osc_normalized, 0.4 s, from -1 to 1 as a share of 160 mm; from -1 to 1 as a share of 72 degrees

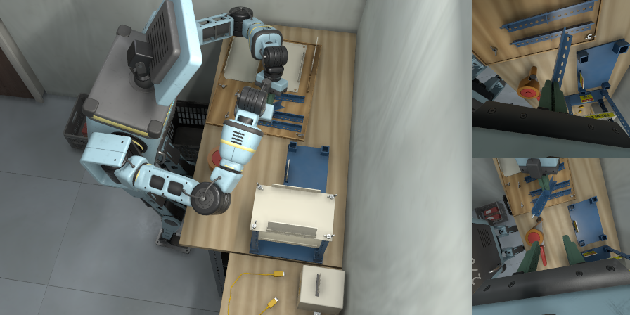R 414 7 377, 0 31 -95, 100 0 0, 46. L 421 190 190, -1 -38 -93, 91 -38 15, 3. Base. Camera 587 -849 1778, -13 44 -89, 97 24 -2

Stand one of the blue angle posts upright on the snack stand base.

[-0.003, 0.002, 0.001, -0.005, -0.001, 0.003, 0.17, -0.061, -0.256, 0.244, -0.127, 0.115, 0.244, 1.00, 0.000, 0.000, 0.000]
